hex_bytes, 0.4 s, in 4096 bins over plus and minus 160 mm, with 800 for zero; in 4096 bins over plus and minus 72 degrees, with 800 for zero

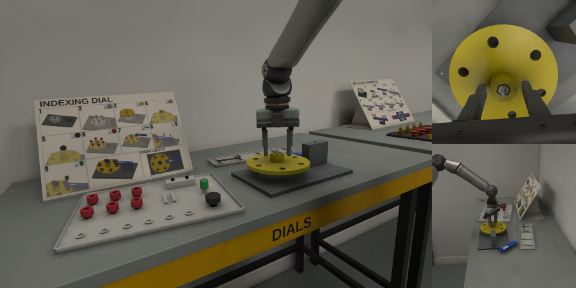R 164 179 661, 0 100 0, 98 0 -19, 52. Camera 260, -1 22 98, 100 6 0

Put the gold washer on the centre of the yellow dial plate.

6186125AF80686270D86F
